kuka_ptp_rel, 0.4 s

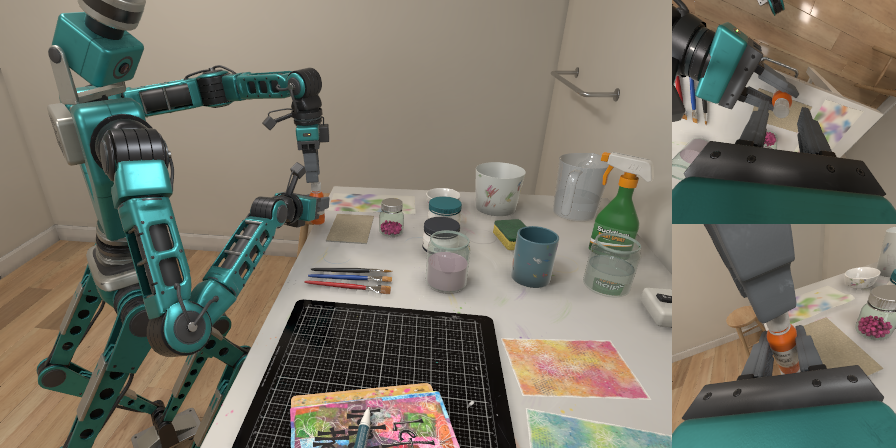R joints -10 34 -9 133 -150 38 4, 447 -162 80, 84 46 -28, 48 -88 0, 33. L joints 96 -16 -84 58 -89 95 -141, 441 -157 153, 3 -3 -100, 57 82 -1, 42. Torso joints 88. Camera -79 -1042 532, 49 75 -45, 83 -56 -3

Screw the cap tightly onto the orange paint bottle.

R: PTP_REL {A1 -8.61, A2 1.44, A3 10.45, A4 1.84, A5 0.51, A6 -2.29, A7 1.91}
R: GRIP(27.5)
L: PTP_REL {A1 -2.58, A2 20.16, A3 3.86, A4 34.84, A5 -9.79, A6 -10.72, A7 43.80}
